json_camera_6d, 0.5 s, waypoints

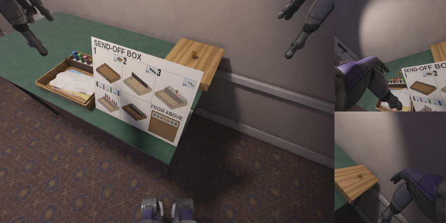R 284 -185 301, 5 29 95, 19 -94 28, 96, tips 15 -12 123, 24 106 124, 6 106 125, -10 40 66. L -290 -189 305, -3 29 96, 13 95 -29, 62, tips 15 5 125, 15 -99 125, 6 -43 74, -10 -40 66. Base. Head 0 58. Camera 1295, 0 -53 -85
{"right": {"position": [0.284, -0.185, 0.301], "rotation": [-0.981, -0.165, 0.103, 0.188, -0.941, 0.281], "gripper": 0.096, "thumb": [0.015, -0.012, 0.123], "index": [0.024, 0.106, 0.124], "middle": [0.006, 0.106, 0.125], "ring": [-0.010, 0.040, 0.066]}, "left": {"position": [-0.290, -0.189, 0.305], "rotation": [0.991, -0.118, 0.066, 0.132, 0.949, -0.285], "gripper": 0.062, "thumb": [0.015, 0.005, 0.125], "index": [0.015, -0.099, 0.125], "middle": [0.006, -0.043, 0.074], "ring": [-0.010, -0.040, 0.066]}, "base": [0.000, 0.000, 0.000], "head": [-0.001, 1.013]}

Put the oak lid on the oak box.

{"right": {"position": [0.283, -0.185, 0.301], "rotation": [-0.981, -0.165, 0.102, 0.188, -0.941, 0.280], "gripper": 0.096, "thumb": [0.015, -0.012, 0.123], "index": [0.024, 0.106, 0.124], "middle": [0.006, 0.106, 0.125], "ring": [-0.010, 0.040, 0.066]}, "left": {"position": [-0.290, -0.188, 0.305], "rotation": [0.991, -0.118, 0.067, 0.132, 0.949, -0.286], "gripper": 0.061, "thumb": [0.015, 0.005, 0.125], "index": [0.015, -0.099, 0.125], "middle": [0.006, -0.043, 0.074], "ring": [-0.010, -0.040, 0.066]}, "base": [0.016, -0.063, 0.072], "head": [0.000, 1.013]}
